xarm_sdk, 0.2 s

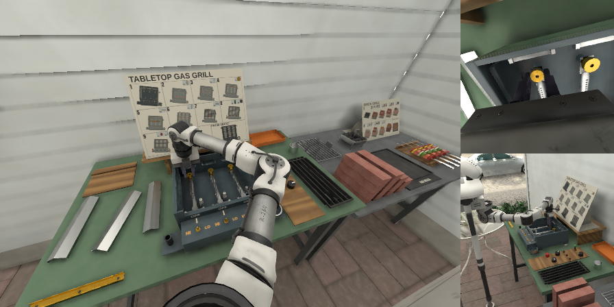R 788 -8 934, 0 0 -100, -1 -100 0, 26. Base. Head -19 38. Camera 252 -28 1445, 75 -25 -62, -32 -95 0
arm.set_servo_cartesian([787.6, -8.4, 933.9, 180.0, 0.0, -0.3])
arm.set_gripper_position(199)
base.move(0.0, 0.0, 0.0)
head.move(-18.6, 38.1)

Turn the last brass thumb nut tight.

arm.set_servo_cartesian([787.6, -8.3, 932.9, 180.0, 0.0, -30.3])
arm.set_gripper_position(0)
base.move(0.1, 0.1, 0.0)
